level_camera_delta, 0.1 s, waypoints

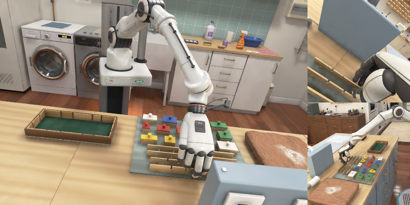R 213 538 544, 1 100 0, -1 0 -100, 13, tips 21 49 176, 33 84 178, 9 84 178, -14 57 94, -30 55 85. Base. Camera 579, 6 48 88, 99 -12 0

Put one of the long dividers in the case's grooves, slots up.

R500500500500500500497t500502500i500498500m500497500r500500500l500500500 B500500500
